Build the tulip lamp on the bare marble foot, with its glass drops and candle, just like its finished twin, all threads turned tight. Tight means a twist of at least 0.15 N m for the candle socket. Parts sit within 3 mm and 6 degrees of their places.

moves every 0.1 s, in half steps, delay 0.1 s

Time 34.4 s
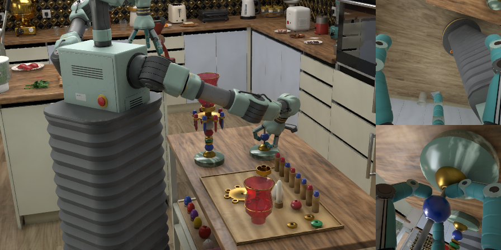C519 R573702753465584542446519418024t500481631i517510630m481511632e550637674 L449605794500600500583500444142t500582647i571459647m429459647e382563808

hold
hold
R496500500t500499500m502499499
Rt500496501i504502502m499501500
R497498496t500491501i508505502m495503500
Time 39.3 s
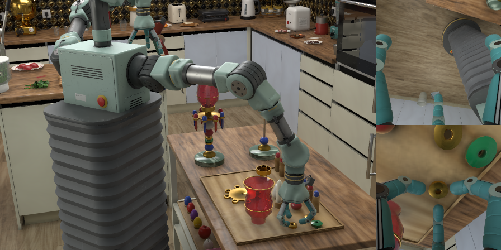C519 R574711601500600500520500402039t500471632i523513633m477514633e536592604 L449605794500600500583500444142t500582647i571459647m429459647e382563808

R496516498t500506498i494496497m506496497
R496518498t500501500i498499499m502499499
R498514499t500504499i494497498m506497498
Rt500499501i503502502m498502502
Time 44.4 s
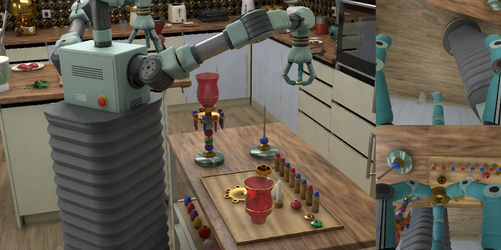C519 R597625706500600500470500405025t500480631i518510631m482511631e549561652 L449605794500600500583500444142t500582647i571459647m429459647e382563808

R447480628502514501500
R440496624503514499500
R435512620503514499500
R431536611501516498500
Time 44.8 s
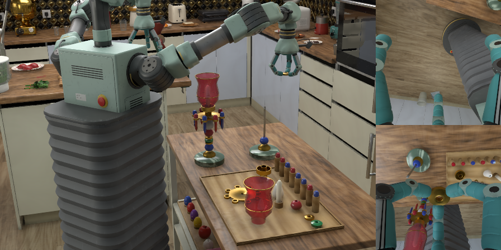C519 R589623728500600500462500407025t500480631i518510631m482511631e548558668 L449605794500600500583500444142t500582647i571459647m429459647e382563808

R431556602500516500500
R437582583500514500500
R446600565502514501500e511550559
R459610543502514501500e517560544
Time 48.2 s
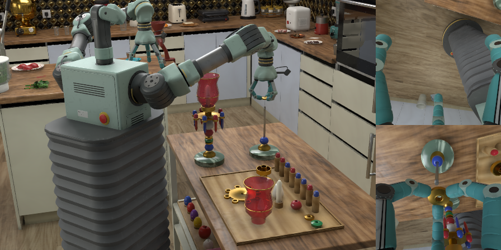C519 R574654750501600500448500414025t500480632i517511631m482510631e547580685 L449623794500600500583500444142t500582647i571459647m429459647e382582808

Re486534511 L496552498e502556501
Re486534511 L496550498e503554499
Re485534513 L496546498e503552499
Re487530514 L496542498e504548500
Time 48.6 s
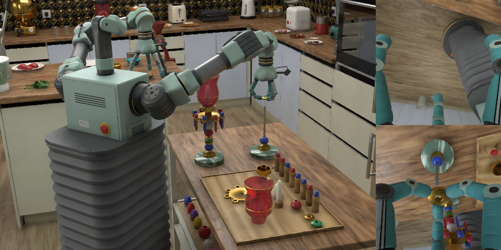C519 R574654750500600500448500414025t500480632i517511631m482510631e546584685 L449631794500600500583500444142t500582647i571459647m429459647e382589808

R496498498t500506497i492495495m509497495e489528513 L496540498e504544500
Re491524514 L498534499e504538502
Re491522514 L498530499e504532502
Re494520513 L498522499e504526502
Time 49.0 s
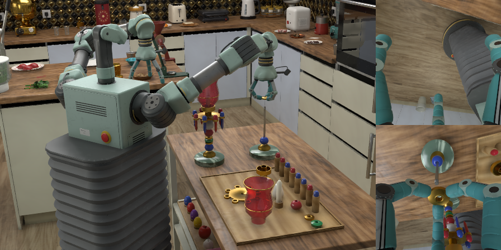C519 R574654750501600500448500414025t500480632i518510631m482510631e544588685 L449639794500600500583500444142t500582647i571459647m429459647e382597808

L496516498e502520501
L496510498
L496504498
hold
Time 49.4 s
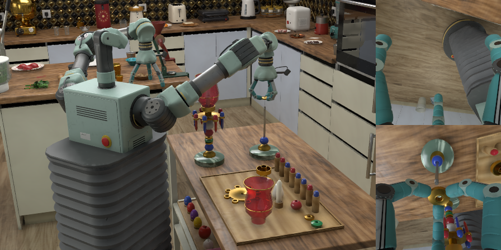C519 R574654750500600500448500414025t500480632i518510631m482510631e543590686 L449642794500600500583500444142t500582647i571459647m429459647e382600808

hold
hold
R497516501502502501500t500504498i494496497m507497497
R496530503504502500500t500503499i495497498m505498498
R497542505505500498500t500502499i496498499m504499499
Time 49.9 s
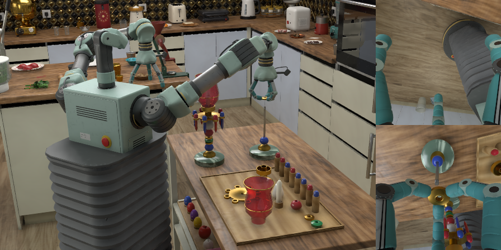C519 R574655750500600500448501415026t500479632i518510631m482511631e543590686 L449642794500600500583500444142t500582647i571459647m429459647e382600808

R496540505505500498500t500501499i497499498m503499499
R496534503i497499498
R496528500m502499499
R496526498502502501500i497499499
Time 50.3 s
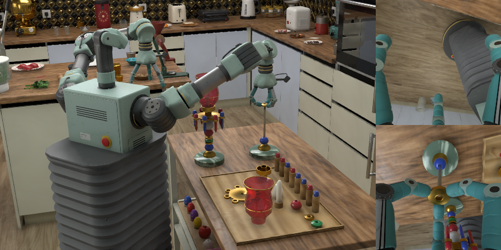C519 R574662751501600503448503415027t500479632i519510632m482511632e545594684 L449642794500600500583500444142t500582647i571459647m429459647e382600808

R496528498505504503500t500501500i498499499
R496528498514512507500
R498528499522518510500m502500499
R498528499530524512500
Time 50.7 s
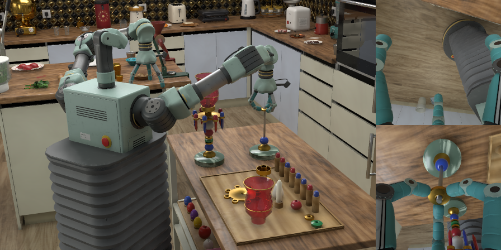C519 R574667751498600509443507418027t500479632i519511632m481511632e548597680 L449642794500600500583500444142t500582647i571459647m429459647e382600808

R498530499531528513500m501499499
R497530501534530512500
R496532503535530510500t500500499i498500499
R496532503538528509500
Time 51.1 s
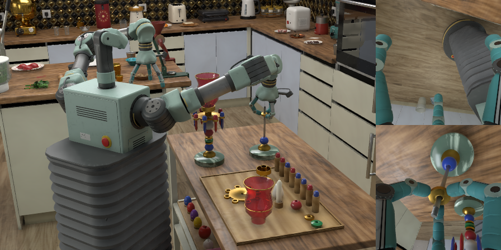C519 R574672751494596526431515429028t500479632i519511632m481511632e551602672 L449642794500600500583500444142t500582647i571459647m429459647e382600808

R496532503537528507500
R497530501535528506500i497499499e512538444
R498528499531526504500t500501500i498498500e507530453
R496536498522518504500m501499500e505524471
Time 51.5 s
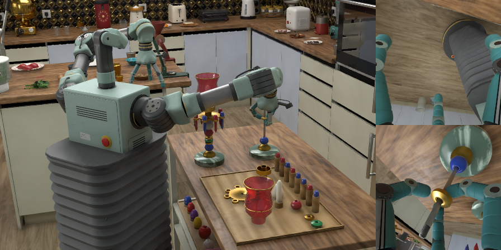C519 R574678753497589546420525446026t500479631i518511631m482511631e554610661 L449642794500600500583500444142t500582647i571459647m429459647e382600808

R496548498514512503500t500501500i499499500e505520494
R496566500t500501500m502499500e505516513
R496574500t500501500e505512527
R496564500i499499500e505512527
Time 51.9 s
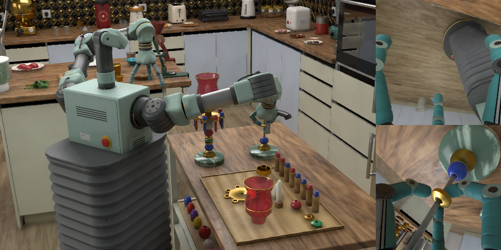C519 R574687753499584554416528454024t500480632i517510631m482510632e555613657 L449642794500600500583500444142t500582647i571459647m429459647e382600808

R496546498t500501500e505512522
R498526499i498499500m502499499
hold
Rt500501500
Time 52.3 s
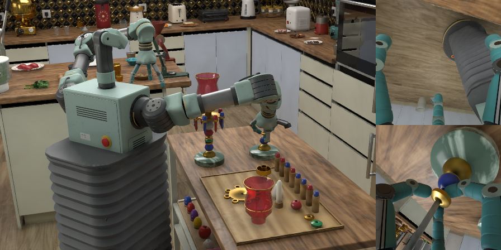C519 R574695753499584554416528454023t500480632i516509631m482510632e556615659 L449642794500600500583500444142t500582647i571459647m429459647e382600808

Ri500500501
hold
Rm502500499
R497502501i500500501m501500500
Rt500499500i501500500m499500500e499498511
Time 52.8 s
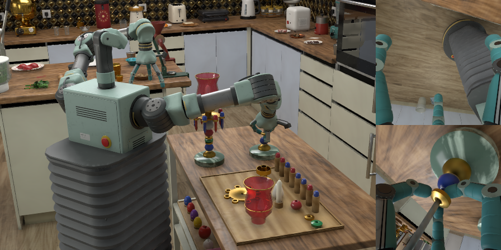C519 R574695753499584554416528454023t500480632i516509631m482510632e556615660 L449642794500600500583500444142t500582647i571459647m429459647e382600808

R497502496t500497500i502501500m498501500
R497498492t500496500i504502501m497502500e497490505
R496492485t500495500i505503502m496503500e497490496
R498484477t500494500i509505502m495504500e496490485
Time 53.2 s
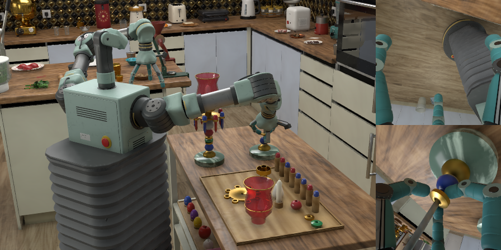C519 R574695752499584554416528454028t500477632i517510630m480511632e556614660 L449642794500600500583500444142t500582647i571459647m429459647e382600808

R498472463i507504502e497496465
R499462451e493492450
R500460449
R499464457
